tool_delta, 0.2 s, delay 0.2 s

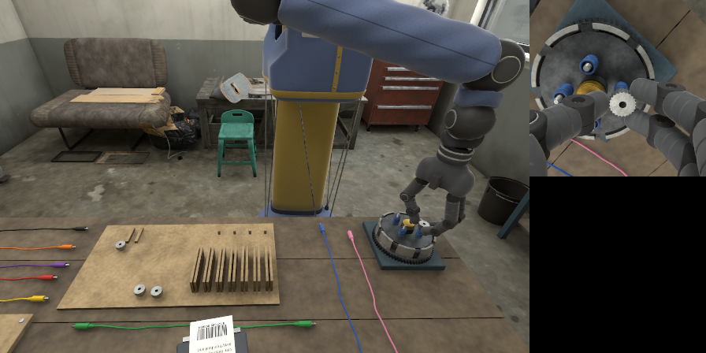R 394 465 489, 0 100 -1, 61 -1 -79, 15, tips 0 -18 176, 15 20 178, -15 17 178. Base. Camera 579, 1 57 82, 100 -1 0

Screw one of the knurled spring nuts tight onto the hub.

R498502500500500412506t500497500i500501499m500503500 B500500500
